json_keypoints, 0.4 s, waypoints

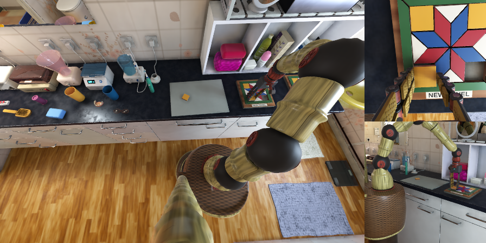R 563 -271 59, 0 1 -100, 16 -99 -1, 44. Camera 34 193 812, 36 3 -93, 9 -100 0
{"arm": {"points": [562.9, -271.4, 179.0, 557.8, -238.9, 59.2, 567.9, -302.5, 58.8]}}

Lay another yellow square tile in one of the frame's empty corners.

{"arm": {"points": [563.0, -269.9, 177.2, 558.0, -238.9, 57.4, 567.7, -299.5, 57.1]}}
